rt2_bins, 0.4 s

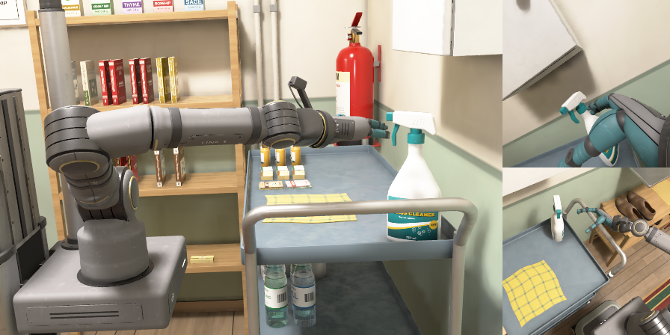R 543 19 1123, 26 94 -22, 95 -29 -8, 81, tips 13 -10 103, 18 89 104, 3 90 105. Camera 363 -995 1304, -2 97 -24, 100 1 -5

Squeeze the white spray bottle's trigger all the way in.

0 179 125 116 122 126 113 0 128 128 128 128 128 128 128 128 128
